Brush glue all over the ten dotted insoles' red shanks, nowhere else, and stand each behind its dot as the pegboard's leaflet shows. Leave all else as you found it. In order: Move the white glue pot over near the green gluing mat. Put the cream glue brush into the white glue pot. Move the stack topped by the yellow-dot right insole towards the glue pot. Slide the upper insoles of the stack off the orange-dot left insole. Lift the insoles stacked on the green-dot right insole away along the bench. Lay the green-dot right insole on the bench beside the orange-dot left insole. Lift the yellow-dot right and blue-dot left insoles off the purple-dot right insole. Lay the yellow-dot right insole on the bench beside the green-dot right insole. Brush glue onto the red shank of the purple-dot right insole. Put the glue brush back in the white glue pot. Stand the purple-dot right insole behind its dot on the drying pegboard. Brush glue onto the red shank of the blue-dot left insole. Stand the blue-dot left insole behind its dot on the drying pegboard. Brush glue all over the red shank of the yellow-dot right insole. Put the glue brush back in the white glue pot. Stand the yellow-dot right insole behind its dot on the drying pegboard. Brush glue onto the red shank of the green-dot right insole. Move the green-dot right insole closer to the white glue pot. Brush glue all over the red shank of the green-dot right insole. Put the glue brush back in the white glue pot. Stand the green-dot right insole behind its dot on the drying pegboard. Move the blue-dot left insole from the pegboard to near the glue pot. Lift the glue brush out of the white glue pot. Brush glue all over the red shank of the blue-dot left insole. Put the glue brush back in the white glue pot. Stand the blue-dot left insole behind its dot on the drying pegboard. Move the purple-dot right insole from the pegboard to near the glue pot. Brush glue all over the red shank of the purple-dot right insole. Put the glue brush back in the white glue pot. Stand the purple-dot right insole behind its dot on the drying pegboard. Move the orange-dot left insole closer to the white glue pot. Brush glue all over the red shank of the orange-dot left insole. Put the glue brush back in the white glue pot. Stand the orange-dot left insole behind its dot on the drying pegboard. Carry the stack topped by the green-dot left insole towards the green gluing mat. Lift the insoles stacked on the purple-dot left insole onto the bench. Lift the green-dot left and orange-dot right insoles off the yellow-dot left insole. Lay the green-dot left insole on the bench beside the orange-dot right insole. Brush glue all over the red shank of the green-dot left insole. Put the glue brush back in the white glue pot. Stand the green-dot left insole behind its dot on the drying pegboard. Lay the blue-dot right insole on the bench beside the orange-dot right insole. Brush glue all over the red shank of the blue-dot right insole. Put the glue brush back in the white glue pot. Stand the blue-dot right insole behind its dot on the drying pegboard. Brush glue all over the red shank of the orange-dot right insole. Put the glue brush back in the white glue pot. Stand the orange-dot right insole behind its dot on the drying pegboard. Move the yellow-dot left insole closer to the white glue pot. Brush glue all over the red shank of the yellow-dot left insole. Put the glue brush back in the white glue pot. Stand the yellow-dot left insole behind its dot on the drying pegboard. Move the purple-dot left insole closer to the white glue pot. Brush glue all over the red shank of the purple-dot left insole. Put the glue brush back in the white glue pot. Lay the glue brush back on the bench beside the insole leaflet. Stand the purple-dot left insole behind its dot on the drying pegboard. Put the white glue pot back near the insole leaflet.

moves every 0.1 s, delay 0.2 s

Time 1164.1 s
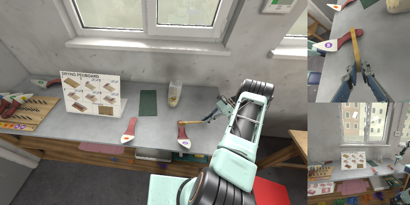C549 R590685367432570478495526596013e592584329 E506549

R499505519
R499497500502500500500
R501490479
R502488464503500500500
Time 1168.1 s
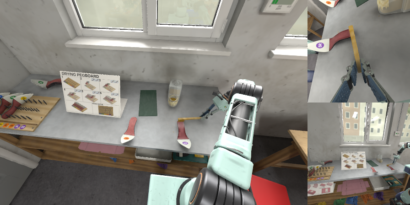C549 R590687376438575477495526596013e589589332 E506549

R501493462502500500500
R500499480499499500500
R500503501495499500500
R500505514
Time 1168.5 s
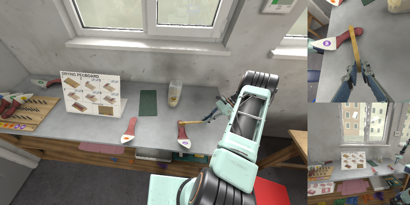C549 R590683364437575481496521598013e590572328 E506549

R500505519499500499500
R499504520
R499504520500500499500
R499505522501500499500
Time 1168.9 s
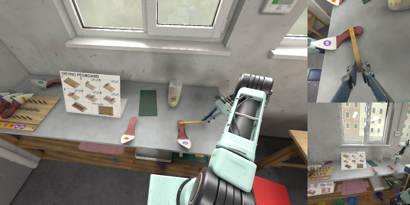C549 R590685367438575477495526596013e589579330 E506549

R500505520502500499500
R501497498504500500500
R501489476506500500500
R501488477505501500500
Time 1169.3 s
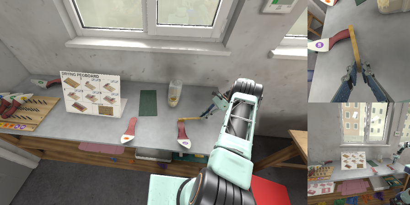C549 R590687376439576477495525597013e588587332 E506549

R500494491
hold
hold
R500500486499500500500
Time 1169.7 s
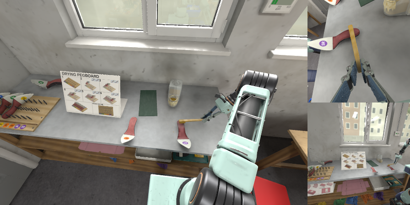C549 R590683370439577483496519598013e589574329 E506549

R500499476498500500500
R500500484496500500500
R501503500495499500500
R500506512496499499500
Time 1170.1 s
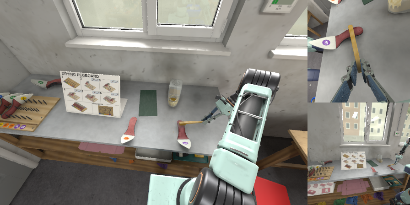C549 R590684365439577481496521598013e589571328 E506549

R499505518
R499504520
R500504520
R500505521501500499500
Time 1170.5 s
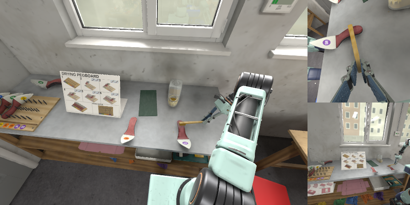C549 R590685368440576476495526596013e588577331 E506549

R499504519
R499497500
R500490478502501500500
R501488464504501500500e500454492
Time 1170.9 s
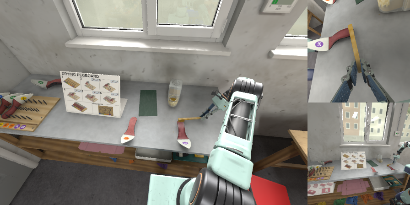C549 R590687376441577476495526596013e587586332 E506549

R501493462
R500499480499499500500
R501503501495499500500
R500505514
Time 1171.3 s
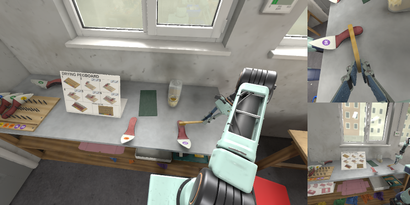C549 R590683366440578480496522598013e587570329 E506549

R499505519499499499500
R499504520
R499505520500500499500
R500505521
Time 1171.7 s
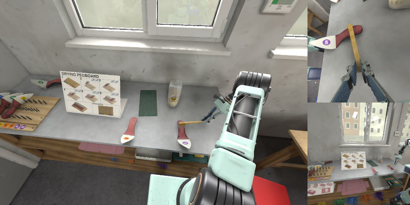C549 R590685367441577476495526596013e586576331 E506549

R500504519502500499500
R500497500
R500490478502501500500
R501489465503501500500
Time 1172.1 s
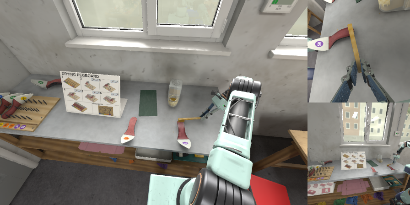C549 R590687376442578476495526597013e586585333 E506549

R501493463502500500500
R500499480499499500500
R500503501495499500500
R500505514
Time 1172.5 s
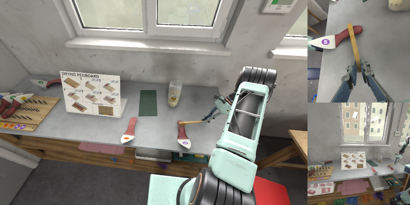C549 R590683364442579480496521598013e586569329 E506549

R500505519498500499500
R500504520500500499500
R499504520501500499500
R499505521
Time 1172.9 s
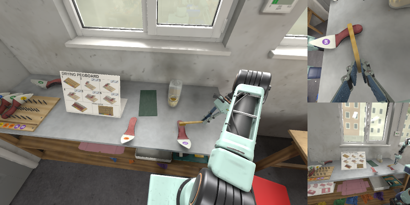C549 R590685367443578476495527596013e586575331 E506549

R499504519502500499500
R500498501
R501490479502500500500
R502488464503500500500
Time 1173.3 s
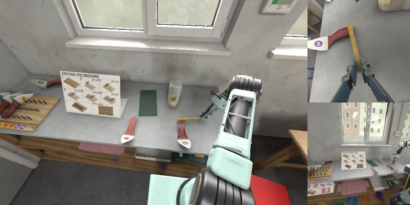C549 R590687376444579476495526597013e585583333 E506549

R501493462502500500500
R500499480499500500500
R500503501495499500500
R499506515
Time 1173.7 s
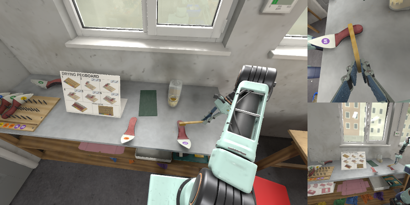C549 R590683364444580480496522598013e586568329 E506549

R499506519498500499500
R500504520
R500504520501500499500
R500505522
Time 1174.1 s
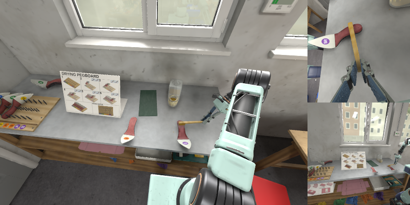C549 R590684366444579475495526596013e585574331 E506549

R499504519502500499500
R497496497505500500500
R494488476507500500500
R495489478
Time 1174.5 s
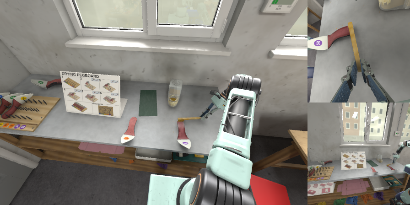C549 R590687376446580476495526596013e584582333 E506549

R498496492501500500500
hold
hold
hold
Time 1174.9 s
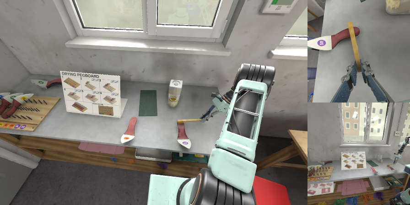C549 R588683369446582482495519598013e584568330 E506549

hold
R496497487499500498500
R492494477498499497500
R493496485496499498500
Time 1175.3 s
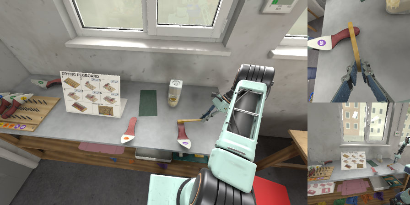C549 R588683369446582481495519598013e584569330 E506549

R498502500494499499500
R502506512495500499500
R502505518
R501504519
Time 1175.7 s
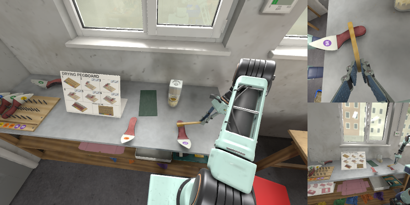C549 R586682364449583478495523597013e581565331 E506549

R501504520501500499500
R502505522
R501504519
R500497500502500500500
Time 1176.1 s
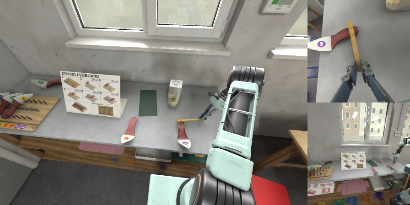C549 R587684372450583475495526596013e580573333 E506549

R499489478
R498488464503500500500e497458488
R497494463503500500500e496465489
R498499480499500500500
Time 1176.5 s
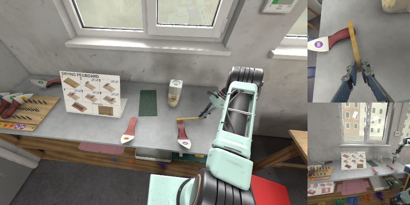C549 R587683372450583477495524597013e580570333 E506549

R500503501495499500500
R501506515495499499500
R501505519
R502504519
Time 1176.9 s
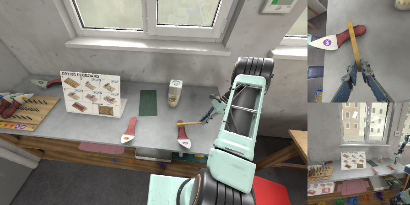C549 R586682364450584477495524597013e579564331 E506549

R502504520501500499500
R501505521
R501504519501500499500
R500497500502500500500
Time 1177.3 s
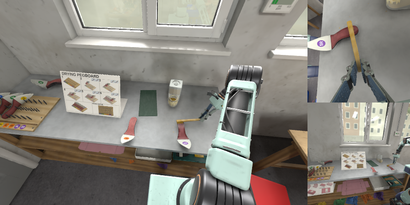C549 R587684371451584475495527596013e579572334 E506549

R499490479
R498489464503500500500
R497493462503500500500
R498499480499500500500
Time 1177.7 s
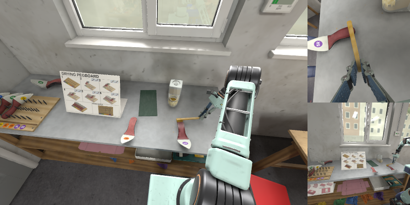C549 R587683372452584477496524597013e579570333 E506549

R500503501495499500500
R501506515495499499500
R501505519
R501504520
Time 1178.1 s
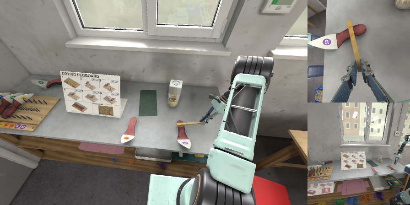C549 R586682364452584476495525597013e578563331 E506549

R501504520501500499500
R502505521
R501504519502500500500
R500497500502500500500
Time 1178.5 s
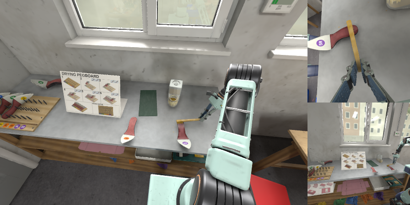C549 R586684372454585474495526596013e578571334 E506549

R500489478502500500500
R498488464503500500500
R497494463502500500500
R498500480499500500500
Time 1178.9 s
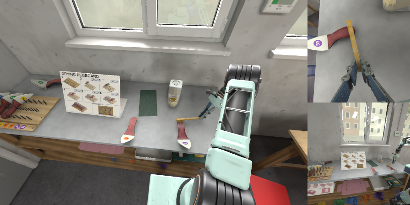C549 R587683372454586477495524597013e578568333 E506549

R499503502495499500500
R500505515495499499500
R501505519
R502504519
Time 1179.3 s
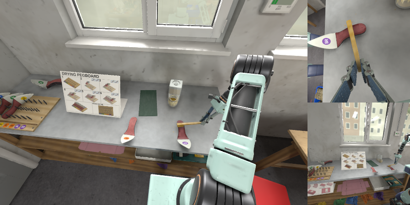C549 R586682363454586478496523597013e577562331 E506549

R502505520501500499500
R502505521
R501504519502500499500
R500497500
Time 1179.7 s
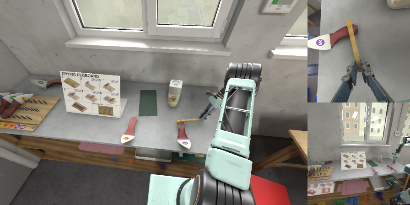C549 R586684372455586474495526596013e577570334 E506549

R499489478502500500500
R498488464503500500500
R497493462502500500500
R498500481498500500500
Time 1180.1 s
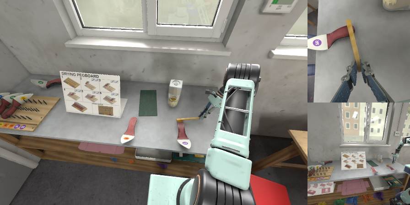C549 R587683372456587476495524597013e577567333 E506549

R500504502495500500500
R501505515496499500500
R501505519
R501504519500500499500
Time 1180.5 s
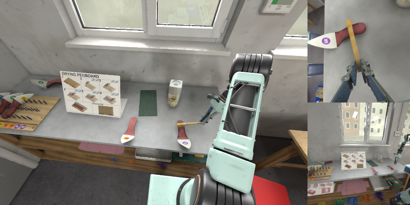C549 R586682364456587476496525597013e576561331 E506549

R501504519
R502505522501500499500
R501504519502500499500
R500497500
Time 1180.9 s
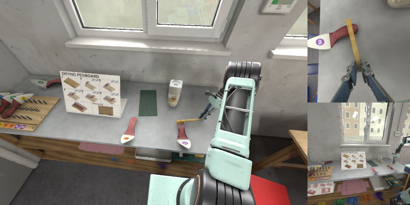C549 R587684372457586474495527596013e576569334 E506549

R499490479502500500500
R499489465503500500500
R497493462502500500500
R497499480499500500500
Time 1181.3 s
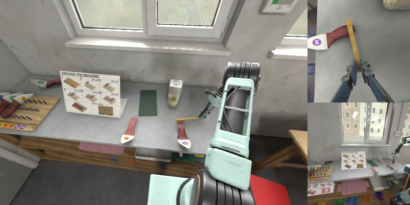C549 R587683372458587476495524597013e576566333 E506549

R499503502495499500500
R501506515
R502505519498500499500
R502504519
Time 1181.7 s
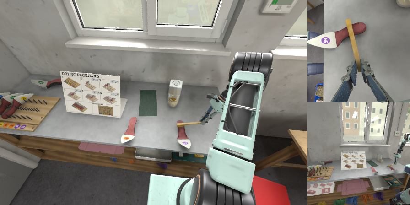C549 R586682364458587476495525597013e575560331 E506549

R501504520501500499500
R501505522
R501504519502500499500
R502495495505500500500
